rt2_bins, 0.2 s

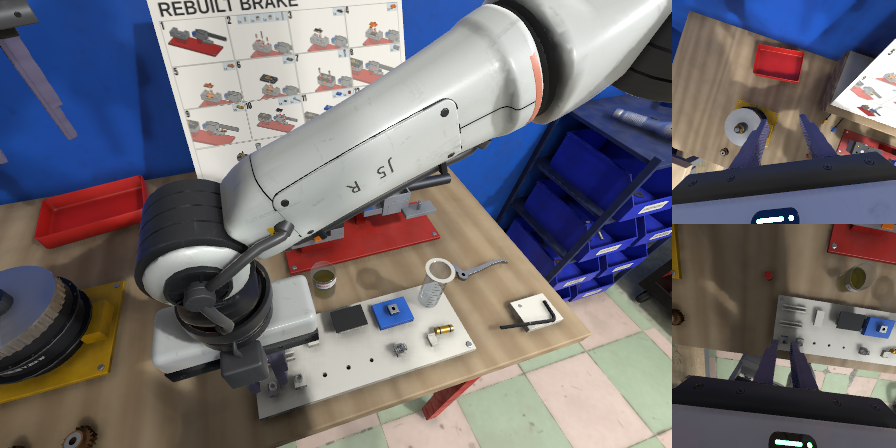R 268 84 73, 0 0 -100, 29 -96 0, 22. L 455 341 286, 18 18 -97, 70 -71 0, 58. Base. Head 0 48. Camera 149 0 481, 67 0 -74, 0 -100 0

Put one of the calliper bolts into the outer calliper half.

0 128 128 126 128 128 128 211 128 128 128 128 128 128 140 128 128 128 128 128
